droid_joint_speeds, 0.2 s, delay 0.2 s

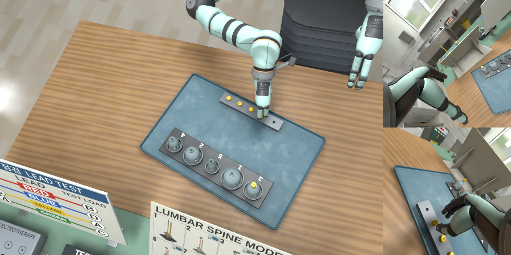R joints 31 40 -39 120 49 -100 83, 455 -152 62, 0 0 -100, 100 8 0, 22, tips 13 22 105, 20 57 105, 5 57 105. L joints 127 49 -86 100 116 -95 109, 494 24 415, 0 0 -100, -100 0 0, 81, tips 13 10 103, 18 -89 104, 3 -90 105. Torso joints 254. Camera 991 -110 1103, -37 -21 -90, -26 96 -11

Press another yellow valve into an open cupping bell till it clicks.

[-0.06, -0.03, -0.08, -0.13, -0.19, 0.21, -0.07, 0.78, -0.001, 0.020, 0.000, 0.000, -0.010, 0.005, 0.000, -0.018, 0.000, 0.00, 0.00, 0.00, 0.00, 0.00, 0.00, 0.00, 0.00, 0.000, 0.000, 0.000, 0.000, 0.000, 0.000, 0.000, 0.000, 0.000, 0.000]
